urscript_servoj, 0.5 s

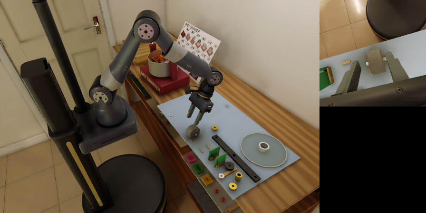R joints 31 44 82 -13 76 -26, 385 -251 126, -42 0 -91, 0 100 0, 48. Torso joints 515. Base. Camera -44 -858 841, 31 70 -65, 89 -46 -7
servoj([0.5405, 0.7745, 1.4252, -0.2237, 1.3211, -0.4453])
rq_move(144)
set_torso([0.515])
set_base([0.000, 0.000, 0.0000])

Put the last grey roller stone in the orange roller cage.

servoj([0.5394, 0.8477, 1.4391, -0.2334, 1.2362, -0.4310])
set_base([0.000, 0.000, 0.0001])
